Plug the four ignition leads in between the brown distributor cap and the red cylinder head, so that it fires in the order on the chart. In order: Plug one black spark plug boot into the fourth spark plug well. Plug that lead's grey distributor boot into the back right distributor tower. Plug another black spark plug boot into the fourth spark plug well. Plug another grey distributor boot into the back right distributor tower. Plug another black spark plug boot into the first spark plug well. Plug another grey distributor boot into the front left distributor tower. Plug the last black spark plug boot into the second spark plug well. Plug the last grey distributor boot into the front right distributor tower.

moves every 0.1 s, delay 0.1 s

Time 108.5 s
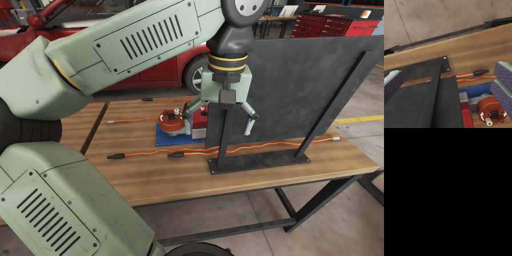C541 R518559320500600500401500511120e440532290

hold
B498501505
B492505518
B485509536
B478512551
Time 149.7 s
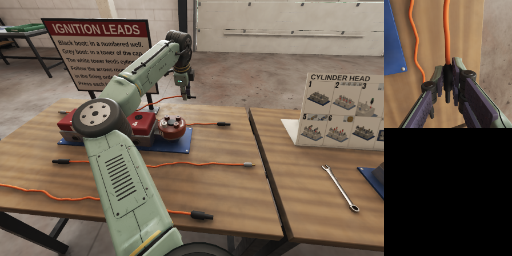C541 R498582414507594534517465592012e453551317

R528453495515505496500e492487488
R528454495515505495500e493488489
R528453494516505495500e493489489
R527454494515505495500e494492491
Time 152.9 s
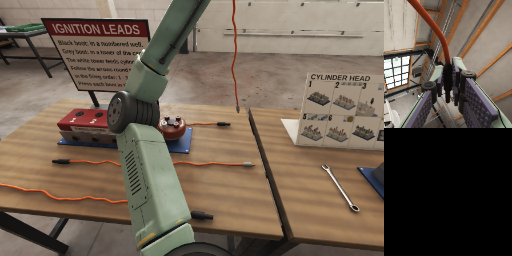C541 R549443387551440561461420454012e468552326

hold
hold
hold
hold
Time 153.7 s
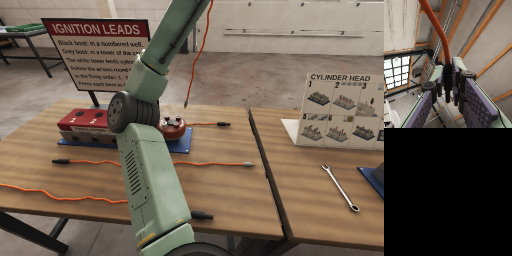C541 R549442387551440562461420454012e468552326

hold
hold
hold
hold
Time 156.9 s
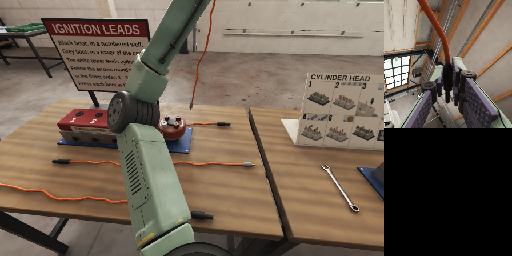C541 R549442387551440562461420454012e468552326

hold
hold
hold
hold
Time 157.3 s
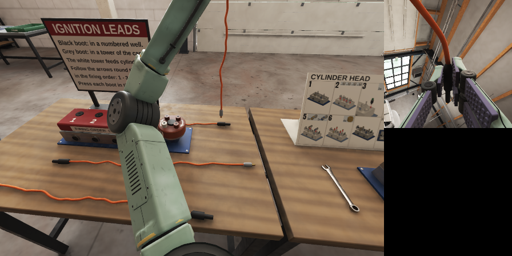C541 R549442387551440562461420454012e468552326

hold
hold
hold
hold
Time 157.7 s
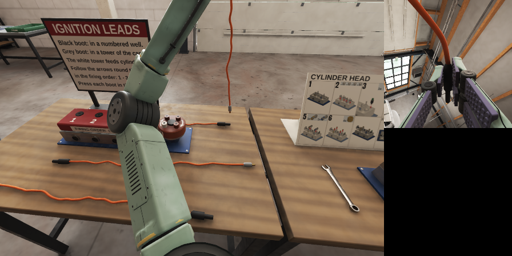C541 R549442387551440562461420454012e468552326

hold
hold
hold
hold
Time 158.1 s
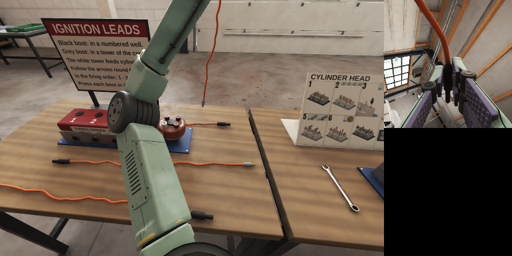C541 R549442387551440562461420454012e468552326

hold
hold
hold
hold
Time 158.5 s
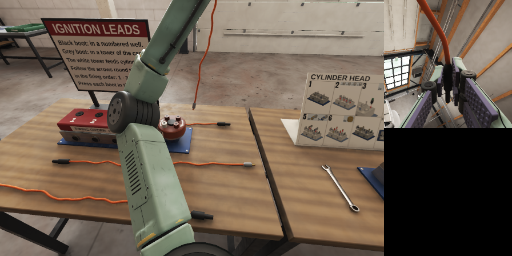C541 R549442387551440562461420454012e468552326

hold
hold
hold
hold
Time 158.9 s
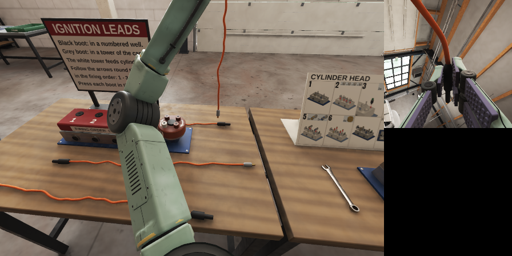C541 R549442387551440562461420454012e468552326

hold
hold
hold
hold
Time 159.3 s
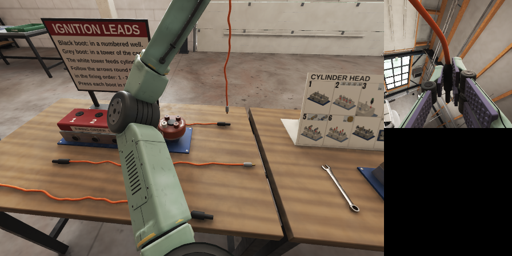C541 R549442387551440562461420454012e468552326

hold
hold
hold
hold
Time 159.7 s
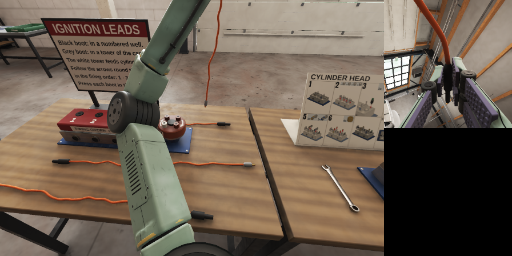C541 R549442387551440562461420454012e468552326

hold
hold
hold
hold
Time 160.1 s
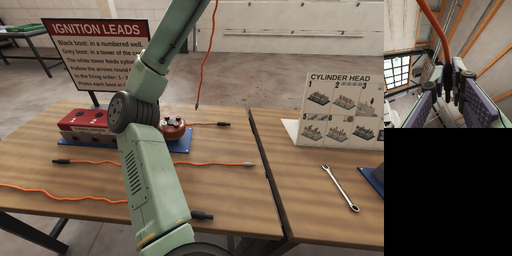C541 R549442387551440562461420454012e468552326

hold
hold
hold
hold
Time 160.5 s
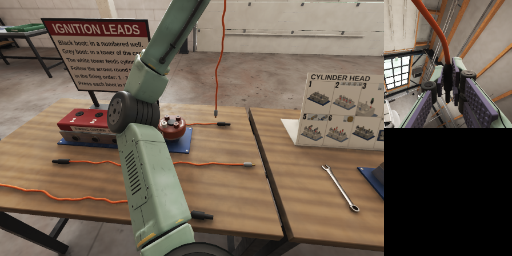C541 R549442387551440562461420454012e468552326

hold
hold
hold
hold
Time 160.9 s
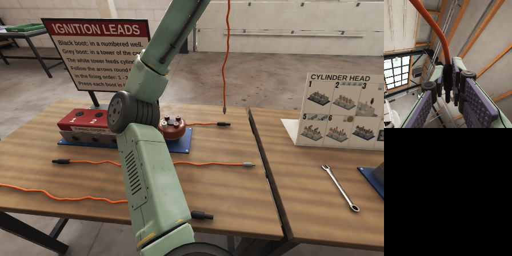C541 R549442387551440562461420454012e468552326

hold
hold
hold
hold
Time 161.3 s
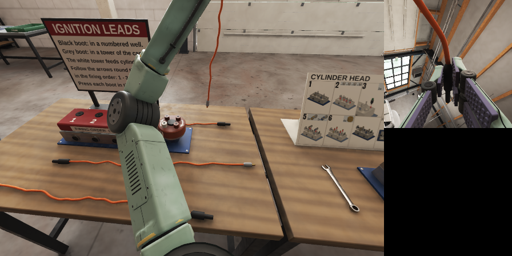C541 R549442387551440562461420454012e468552326

hold
hold
hold
hold
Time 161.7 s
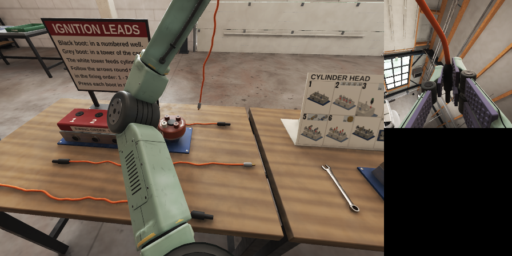C541 R549442387551440562461420454012e468552326

hold
hold
hold
hold
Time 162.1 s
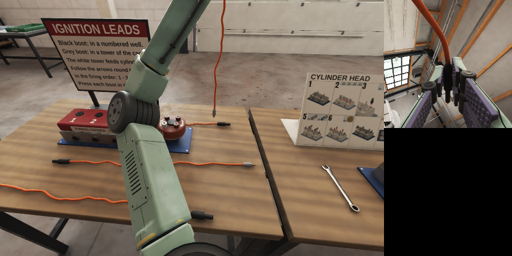C541 R549442387551440562461420454012e468552326

hold
hold
hold
hold
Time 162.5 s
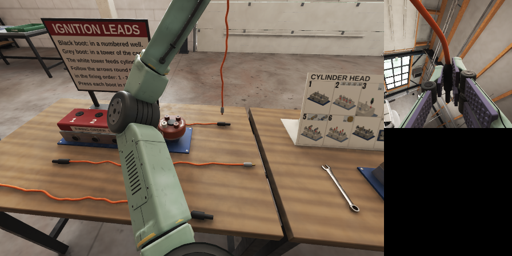C541 R549442387551440562461420454012e468552326

hold
hold
hold
hold
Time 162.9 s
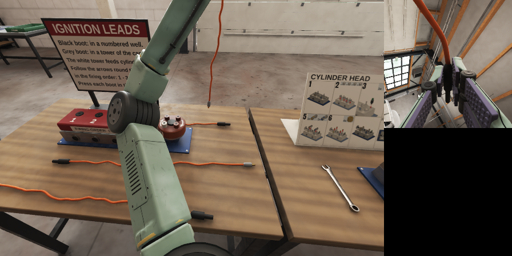C541 R549442387551440562461420454012e468552326

hold
hold
hold
hold
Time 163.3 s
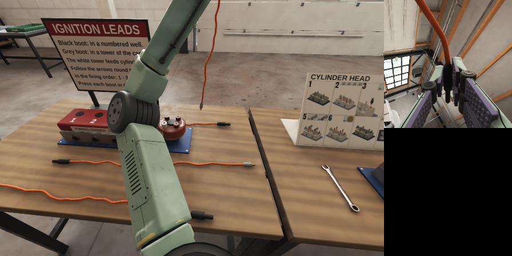C541 R549442387551440562461420454012e468552326

hold
hold
hold
hold
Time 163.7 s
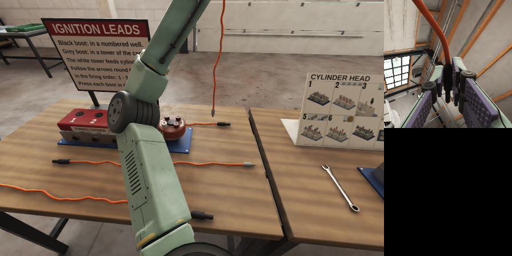C541 R549442387551440562461420454012e468552326

hold
hold
hold
hold
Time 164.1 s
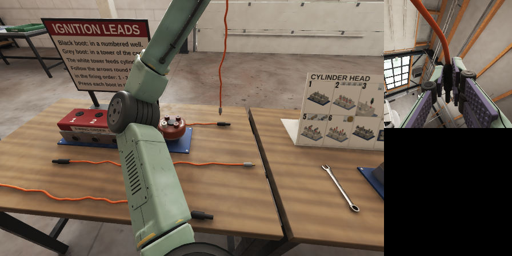C541 R549442387551440562461420454012e468552326

hold
hold
hold
hold
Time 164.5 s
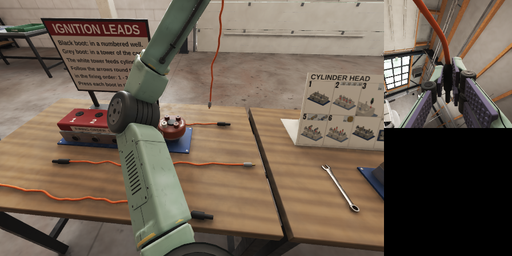C541 R549442387551440562461420454012e468552326

hold
hold
hold
hold
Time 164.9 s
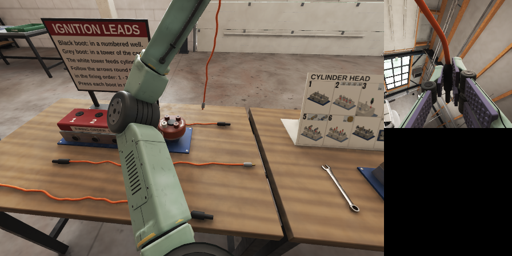C541 R549442387551440562461420454012e468552326

hold
hold
hold
hold
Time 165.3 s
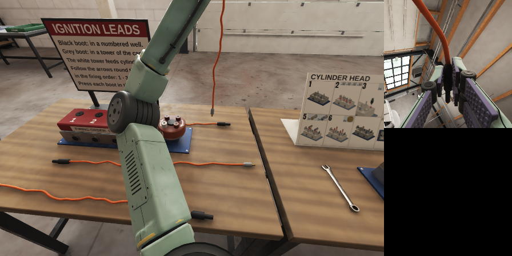C541 R549442387551440562461420454012e468552326

hold
hold
hold
hold
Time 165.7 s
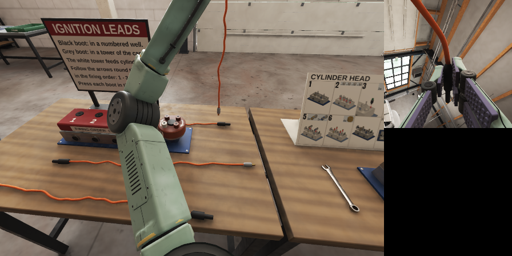C541 R549442387551440562461420454012e468552326

hold
hold
hold
hold
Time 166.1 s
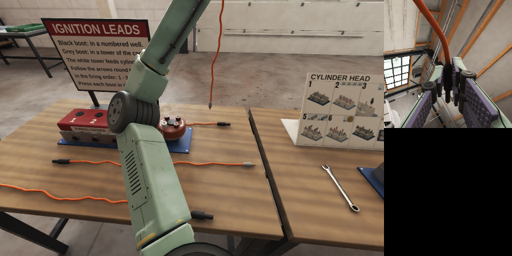C541 R549442387551440562461420454012e468552326

hold
hold
hold
hold
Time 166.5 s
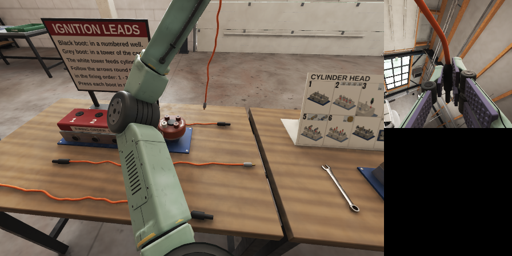C541 R549442387551440562461420454012e468552326

hold
hold
hold
hold
